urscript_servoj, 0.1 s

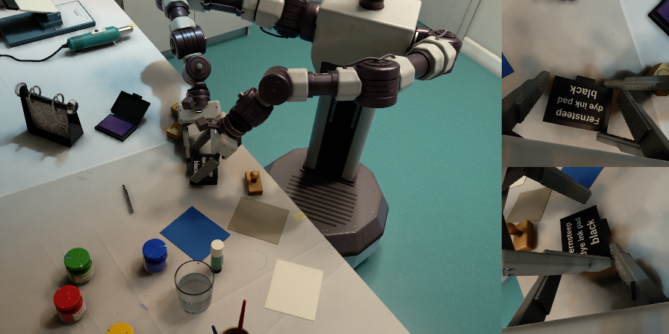R joints -48 95 40 130 -32 -12 -72, 500 -304 781, 67 38 -64, 39 -91 -14, 69. L joints 105 -18 -103 64 -45 8 -66, 544 -304 799, 23 -54 -81, -92 -39 0, 104. Torso joints 489. Camera 1373 65 1755, -66 -18 -73, -33 94 7
servoj([-0.8309, 1.6661, 0.7055, 2.2724, -0.5611, -0.2150, -1.2604]) # right
rq_move(85) # right
servoj([1.8321, -0.3086, -1.7968, 1.1219, -0.7902, 0.1365, -1.1517]) # left
rq_move(1) # left
set_torso([0.489])

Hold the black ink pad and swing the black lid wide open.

servoj([-0.8332, 1.6703, 0.7036, 2.2686, -0.5601, -0.2107, -1.2563]) # right
rq_move(109) # right
servoj([1.8323, -0.3344, -1.8114, 1.0789, -0.8083, 0.1717, -1.1619]) # left
